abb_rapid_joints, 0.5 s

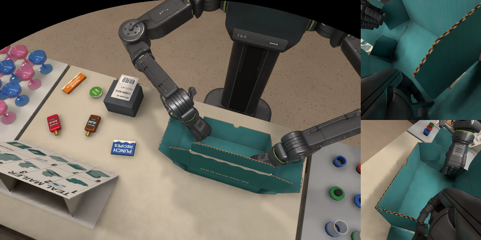R joints 78 43 -86 100 96 -65 -24, 475 -106 68, -14 -17 -98, 19 96 -20, 0, tips 13 30 89, 16 42 90, 5 37 57, -8 34 52, -17 33 47. L joints 92 42 -115 98 88 -35 -37, 539 131 21, 31 20 -93, -8 98 18, 0, tips 13 -28 90, 17 -39 90, 6 -37 53, -9 -37 46, -19 -36 42. Torso joints 691. Base. Camera 904 -6 942, -45 -18 -87, -34 94 -2
T_ROB_R: MoveAbsJ [77.6,43.0,-86.5,99.7,95.6,-65.0,-23.6], vmax, fine, tool0;
T_ROB_R: g_MoveTo 0.0;
T_ROB_R: Set_thumb [13.1,30.0,89.2];
T_ROB_R: Set_index [16.5,42.2,90.4];
T_ROB_R: Set_middle [4.9,37.0,57.0];
T_ROB_R: Set_ring [-8.3,33.5,51.8];
T_ROB_R: Set_little [-17.2,32.8,46.9];
T_ROB_L: MoveAbsJ [92.1,41.8,-115.5,97.8,88.1,-34.6,-37.2], vmax, fine, tool0;
T_ROB_L: g_MoveTo 0.0;
T_ROB_L: Set_thumb [13.4,-27.6,90.3];
T_ROB_L: Set_index [16.7,-39.4,90.2];
T_ROB_L: Set_middle [5.5,-37.4,52.8];
T_ROB_L: Set_ring [-8.7,-36.7,46.5];
T_ROB_L: Set_little [-18.5,-35.5,42.2];
Set_torso [690.9];
Set_base [0.0,0.0,0.0];

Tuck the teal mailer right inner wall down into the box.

T_ROB_R: MoveAbsJ [75.7,40.6,-89.2,97.8,83.1,-58.3,-18.3], vmax, fine, tool0;
T_ROB_R: Set_thumb [17.1,45.9,81.3];
T_ROB_R: Set_index [19.4,27.3,80.4];
T_ROB_R: Set_middle [4.9,37.0,54.1];
T_ROB_R: Set_ring [-8.3,33.5,49.1];
T_ROB_R: Set_little [-17.5,32.9,44.2];
T_ROB_L: MoveAbsJ [91.7,41.5,-115.5,97.3,88.5,-34.6,-37.7], vmax, fine, tool0;
T_ROB_L: Set_thumb [15.5,-45.6,80.4];
T_ROB_L: Set_index [19.6,-26.9,79.5];
T_ROB_L: Set_middle [5.5,-36.9,53.2];
T_ROB_L: Set_ring [-9.0,-36.0,46.5];
T_ROB_L: Set_little [-18.1,-35.5,42.2];
